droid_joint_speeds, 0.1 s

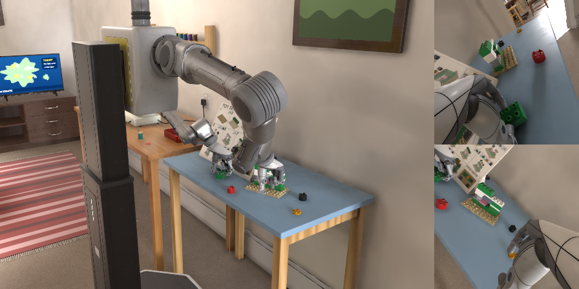R joints -10 85 -56 130 -19 -33 85, 330 -360 112, 0 0 -100, 95 30 0, 24, tips 15 23 122, 17 79 123, 7 47 80, -11 44 71. L joints 36 44 -92 110 6 -37 50, 425 56 9, 0 0 -100, -54 84 0, 14, tips 16 -29 121, 19 -70 123, 7 -47 76, -11 -43 68. Torso joints 816. Base. Camera -512 -1299 687, 53 79 -31, 83 -56 -1

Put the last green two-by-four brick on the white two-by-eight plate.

[0.00, 0.00, 0.00, 0.00, 0.00, 0.00, 0.00, 0.77, 0.000, 0.000, 0.000, 0.000, 0.000, 0.000, 0.000, 0.000, 0.000, 0.000, 0.000, 0.000, 0.06, 0.06, 0.00, 0.13, 0.05, -0.07, 0.00, 1.00, 0.000, 0.000, 0.000, 0.000, 0.000, 0.000, 0.000, 0.000, -0.018, 0.000, 0.000, 0.000, 0.000, 0.000, 0.000, 0.00]
